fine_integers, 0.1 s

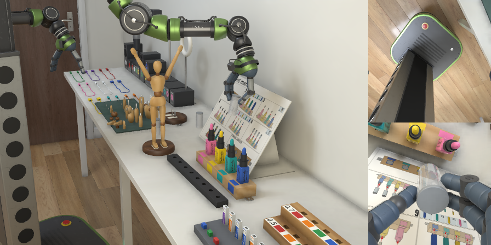R 490 -637 254, -18 13 -98, -13 98 16, 22, tips 0 -20 145, 12 20 146, -12 20 146. L 236 159 243, 0 0 -100, 57 -82 0, 126, tips 0 75 145, 12 -74 147, -12 -74 147. Base. Camera -569 -1673 697, 59 73 -34, 78 -62 1
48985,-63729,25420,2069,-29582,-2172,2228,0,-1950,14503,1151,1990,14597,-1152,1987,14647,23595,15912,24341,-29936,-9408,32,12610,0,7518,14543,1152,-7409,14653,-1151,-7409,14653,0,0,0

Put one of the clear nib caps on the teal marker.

44054,-68930,25744,2025,-30341,-1775,771,0,-1241,14291,1151,1454,14467,-1152,1323,14453,23594,15913,24342,-29939,-9408,32,12610,0,7519,14542,1151,-7410,14652,-1152,-7410,14652,-6,-6,0
